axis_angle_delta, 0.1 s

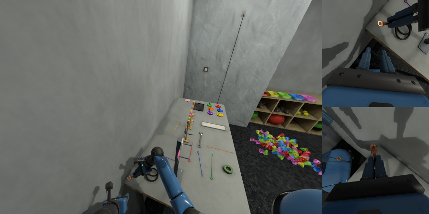R 528 48 91, 1 64 -76, 96 21 19, 9. L 407 112 123, 58 -16 -80, -12 -99 11, 28. Base. Camera 119 -21 814, 84 -20 -50, -23 -97 0

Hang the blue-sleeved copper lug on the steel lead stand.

right position: -2.8 0.0 0.6; rotation: 0.76 -0.41 -0.50 9.0; gripper: 0.0
left position: 2.9 -0.2 3.1; rotation: 0.39 -0.90 0.20 2.5
base: 0.0 0.0 0.0
